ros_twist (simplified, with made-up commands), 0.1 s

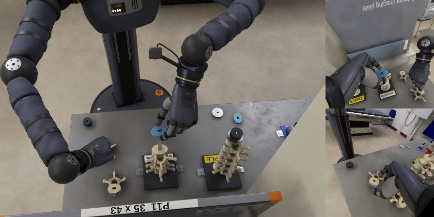R 552 -230 76, -34 -12 -93, -34 94 0, 25, tips 15 19 124, 15 75 125, 6 43 74, -10 40 66, -22 39 60. L 648 -46 264, -8 -45 -89, -99 17 0, 16, tips 16 -24 125, 15 -68 125, 7 -44 67, -10 -41 61, -21 -40 55. Base. Camera 1014 -174 926, -53 19 -82, 33 94 1

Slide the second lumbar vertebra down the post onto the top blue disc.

right_twist: {linear: {x: 0.000, y: 0.000, z: 0.000}, angular: {x: 0.00, y: 0.00, z: 0.00}}
right_gripper: {position: 0.025}
right_thumb: {thumb_x: 0.000, thumb_y: 0.000, thumb_z: 0.000}
right_index: {index_x: 0.000, index_y: 0.000, index_z: 0.000}
right_middle: {middle_x: 0.000, middle_y: 0.000, middle_z: 0.000}
right_ring: {ring_x: 0.000, ring_y: 0.000, ring_z: 0.000}
right_little: {little_x: 0.000, little_y: 0.000, little_z: 0.000}
left_twist: {linear: {x: -0.004, y: -0.001, z: -0.026}, angular: {x: 0.00, y: 0.00, z: 0.00}}
left_gripper: {position: 0.001}
left_thumb: {thumb_x: 0.000, thumb_y: 0.000, thumb_z: 0.000}
left_index: {index_x: 0.000, index_y: 0.000, index_z: 0.000}
left_middle: {middle_x: 0.000, middle_y: 0.000, middle_z: 0.000}
left_ring: {ring_x: 0.000, ring_y: 0.000, ring_z: 0.000}
left_little: {little_x: 0.000, little_y: 0.000, little_z: 0.000}
cmd_vel: {linear: {x: 0.000, y: 0.000}, angular: {z: 0.00}}
